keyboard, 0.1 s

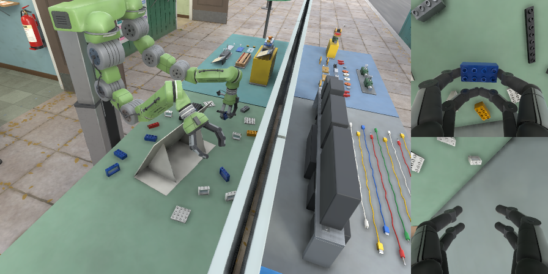R 54 603 711, 59 67 -45, 78 -34 52, 60, tips 18 -38 146, 18 38 147, -18 38 147, -18 -38 147. L 173 803 1255, 1 100 0, 57 0 82, 56, tips 18 35 146, 18 -37 146, -18 -5 139, -18 5 139. Base. Camera 880, 3 61 79, 100 -5 0

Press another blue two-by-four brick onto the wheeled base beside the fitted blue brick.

R> x1 L> a17 r2 w10 q8 x15
